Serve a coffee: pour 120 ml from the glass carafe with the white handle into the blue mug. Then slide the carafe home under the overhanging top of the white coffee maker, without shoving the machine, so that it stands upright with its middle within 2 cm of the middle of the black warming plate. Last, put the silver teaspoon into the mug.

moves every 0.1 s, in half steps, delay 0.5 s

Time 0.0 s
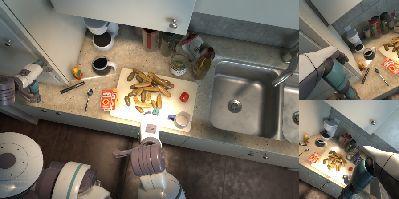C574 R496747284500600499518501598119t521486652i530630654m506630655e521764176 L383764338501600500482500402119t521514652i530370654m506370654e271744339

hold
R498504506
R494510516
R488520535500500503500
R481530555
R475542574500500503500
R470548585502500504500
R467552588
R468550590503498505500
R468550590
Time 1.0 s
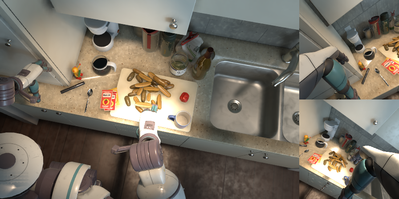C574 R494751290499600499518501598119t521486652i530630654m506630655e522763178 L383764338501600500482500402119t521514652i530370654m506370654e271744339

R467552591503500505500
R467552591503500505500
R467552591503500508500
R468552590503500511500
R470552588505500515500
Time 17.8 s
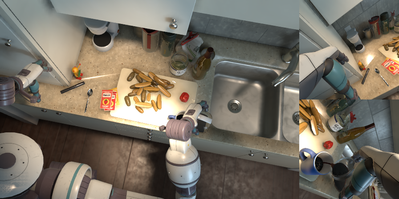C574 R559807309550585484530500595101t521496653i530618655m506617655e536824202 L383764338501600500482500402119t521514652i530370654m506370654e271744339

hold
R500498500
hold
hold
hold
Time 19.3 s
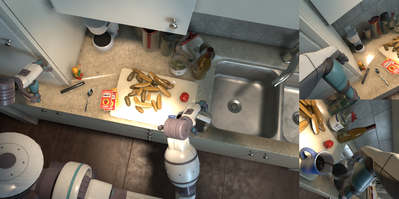C574 R559807308550585483530501595101t522496654i530618655m506617655e536824201 L383764338501600500482500402119t521514652i530370654m506370654e271745339

R508498497510500531500
R505498497508500524500
R504498498507502517500
R503496500503502508500
Rt499520502
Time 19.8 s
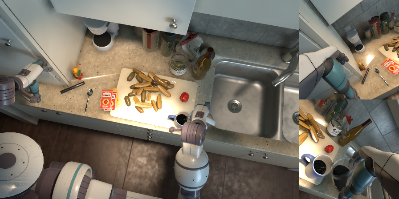C574 R561808308523597492530501595101t522496654i530618655m506617655e536826201 L383764338501600500482500402119t521514652i530370654m506370654e271745339

R499498499
hold
hold
hold
R500498500
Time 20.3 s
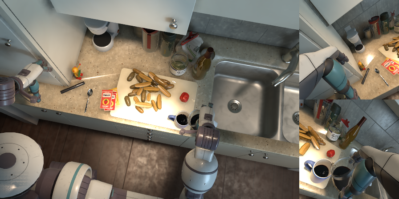C574 R562808308507600497530500595101t522496654i530618655m506617655e536828201 L383764338501600500482500402119t521514652i530370654m506370654e271745339

hold
hold
R501500499502500504500
R505500497503500511500
R511502497507500519500
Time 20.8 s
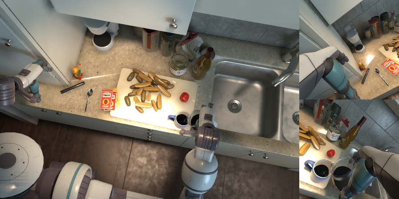C574 R562808307507600497530500595101t521496654i530618655m506617655e535828201 L383764338501600500482500402119t521514652i530370654m506370654e271745339

R515504495509500526500
R515502495510500533500
R511494497511498536500
R507484498512500538500
R500478500512500538500
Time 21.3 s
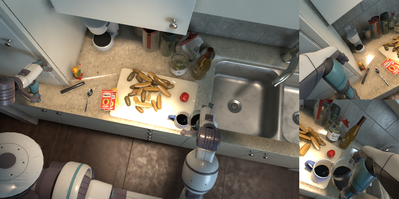C574 R562809307502600499530500595101t521496654i530618655m506617655e535829201 L383764338501600500482500402119t521514652i530370654m506370654e271745339

R496470502512500538500
R488464508513502536500
R472460523513508533500
R450460541513514530500
R433464558511518523500e500498500
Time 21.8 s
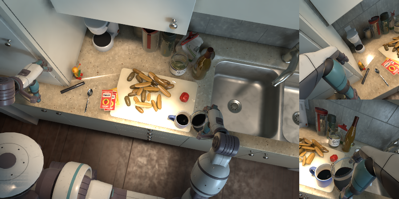C574 R564807307472596508530500595101t521496654i530618655m506617655e535831202 L383764338501600500482500402119t521514652i530370654m506370654e271745339

R422468567508522515500t502521502
R416472573506524511500
R417474576506526508500
R417474576507526507500
R417474576507524507500
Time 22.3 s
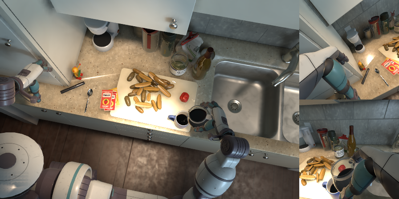C574 R555798314446582521536499593101t520496653i530618655m506617655e536830204 L383764338501600500482500402119t521514652i530370654m506370654e271744339

R415474574509524508500
R415474574507526507500
R415474574506526508500
R415474577506524508500
R415476577507524507500
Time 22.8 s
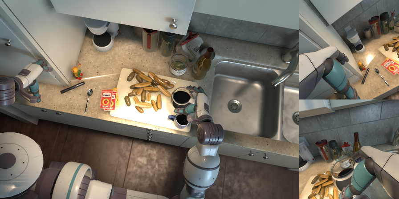C574 R534791334446576537556499583101t520496653i530618655m506617655e537825205 L383764338501600500482500402119t521514652i530370654m506370654e271744339

R414478576507526507500
R411484573506524505500
R406494569506522505500
R405510562504518504500t503521502e489402560
R403528555503516503500
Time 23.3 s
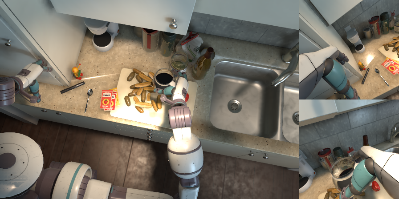C574 R513784354451570552572499569101t520496653i530618655m506617655e539806211 L383764338501600500482500402119t521514652i530370654m506370654e271744339

R404544548501512501500
R405552541500508500500
R406556537500506500500
R406556537500508500500
R404556535500508500500e462434597
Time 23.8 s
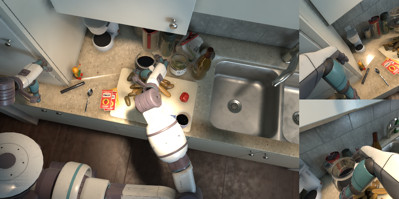C574 R490783372459566564584501554101t521496654i530618655m506617655e538779225 L383764338501600500482500402119t521514652i530370654m506370654e271744339

R405558538500508500500e458444607
R406558537500506500500e450450611
R407558538500506500500
R407554535499506501500
R411552534499508501500e443488615
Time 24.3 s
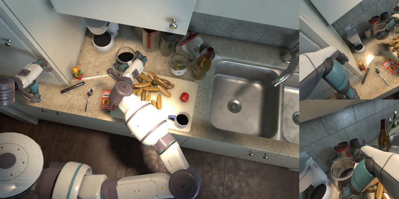C574 R466797383465565567589500546101t521496654i529618655m506617655e530760246 L383764338500600500482500402119t521514652i530370654m506370654e271744339

R424544529500506500500e460526606
R441538525500504500500e475548588
R461526516500502500500e485542559
R476514508e491528535
R487502502e497516516
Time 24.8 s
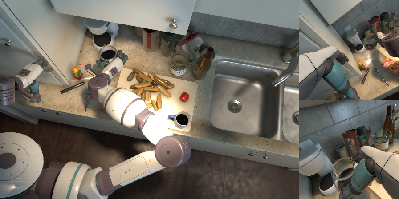C574 R442812393469565569591501541101t521496654i529618655m506617655e515750276 L383764338500600500482500402119t521514652i530370654m506370654e271744339

R496498499501500501500
hold
hold
R500498500
hold
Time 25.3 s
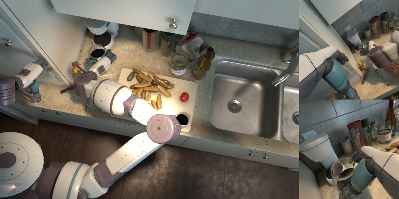C574 R430820398472565570593500538101t521496654i529618655m506617655e511758290 L383764338501600500482500402119t521514652i530370654m506370654e271744339

R499498504
R501498514e496512510
R502500534499502499500e497532524
R502502555e498552536
R503502569501500499500e494564543
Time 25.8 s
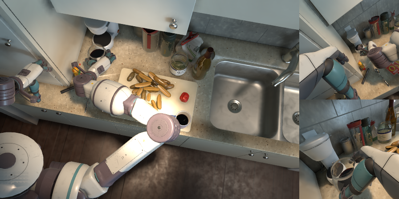C574 R430820398471565570593500537101t521496654i529618655m506617655e512759290 L383764338501600500482500402119t521514652i530370654m506370654e271744339

R503500575e494562540
R503498575e485540538
R503498575e477518535
R501496571e479518532
R502498561e482532532
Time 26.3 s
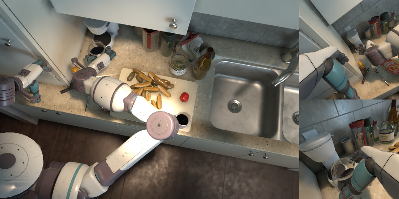C574 R430820406472566570593500537101t521496654i529618655m506617655e511768297 L383764338501600500482500402119t521514652i530370654m506370654e271744339

R503498545e489534525
R503502530
R502502515
R499504504
R499506499
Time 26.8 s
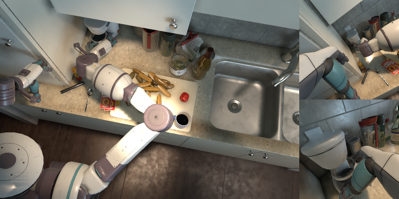C574 R430821425472566570593500537101t521496654i529618655m506617655e506776306 L383764338501600500482500402119t521514652i530370654m506370654e271744339

R499506499
R500504500
hold
hold
R500498500
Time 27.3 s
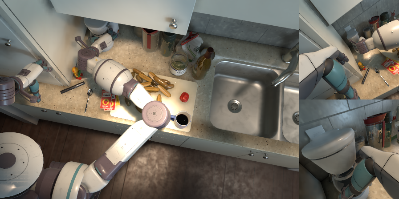C574 R431822431472565570593500537101t521496654i529618655m506617655e505779308 L383764338501600500482500402119t521514652i530370654m506370654e271744339

hold
hold
hold
hold
hold
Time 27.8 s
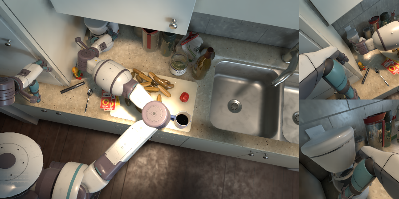C574 R431822431473565571593499537101t521496654i530618655m506617655e505779308 L383764338501600500482500402119t521514652i530370654m506370654e271744339

hold
hold
R500500500t501514501i500490501m500497500
Rt500504501i500497501m500499500
Rt500499500i500501500m500501500
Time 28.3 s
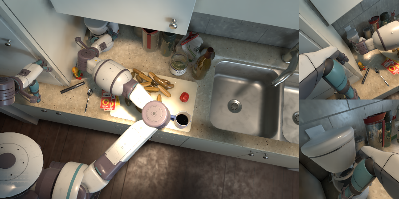C574 R431822431472565571593499537101t521496654i530618655m506617655e505779308 L383764338501600500482500402119t521514652i530370654m506370654e271744339

hold
Rt501500500i500501500m500501500
Rt501500500i500501500m500502500
Rt501498500i500504500m500504500
Rt501494499i500507499m500509500
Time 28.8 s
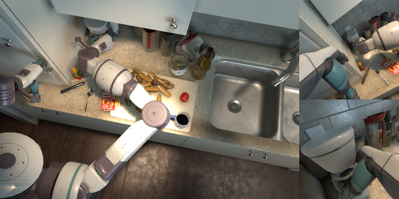C574 R431822431472565571593499537102t521495653i530618655m506617655e505779308 L383764338501600500482500402119t521514652i530370654m506370654e271744339

Rt500493499i500508499m500511500
Ri500506499
hold
hold
hold
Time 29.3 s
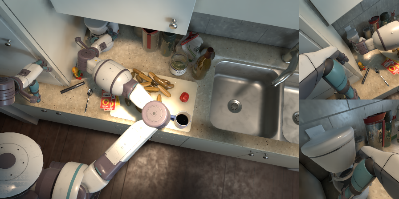C574 R431822431472565571593499537109t521492653i530622655m506621655e505779308 L383764338501600500482500402119t521514652i530370654m506370654e271744339

hold
R500500497
R504500490
R510496477
R520488456
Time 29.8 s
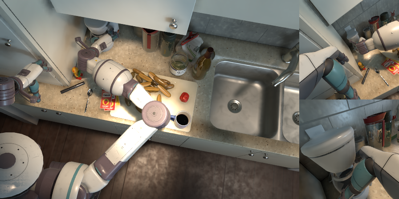C574 R431822431472565571593499537119t521486652i530630654m506630655e505779308 L383764338501600500482500402119t521514652i530370654m506370654e271744339

R526480438
R530474425
R529470422
R527466428e538492443
R525468436e534496447
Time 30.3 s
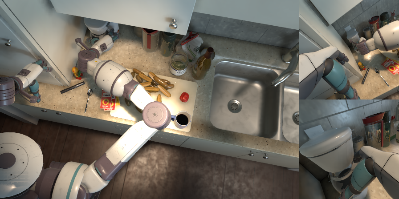C574 R432822428472565571593499537119t521486652i530630654m506630655e508778304 L383764338501600500482500402119t521514652i530370654m506370654e271744339

R517476456
R511484472
hold
hold
hold
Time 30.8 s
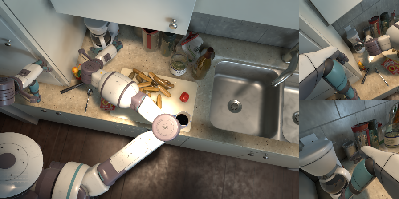C574 R439814410472565571593499537119t521486652i530630654m506630655e519776290 L383764338501600500482500402119t521514652i530370654m506370654e271744339

R500500500
hold
hold
R500500500
hold
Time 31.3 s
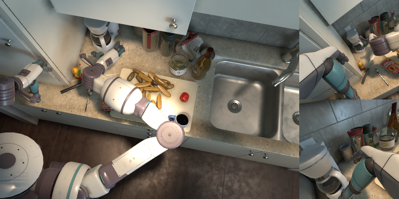C574 R441812404472565571593500537119t521486652i530630654m506630655e521776287 L383764338501600500482500402119t521514652i530370654m506370654e271744339

hold
hold
hold
hold
hold
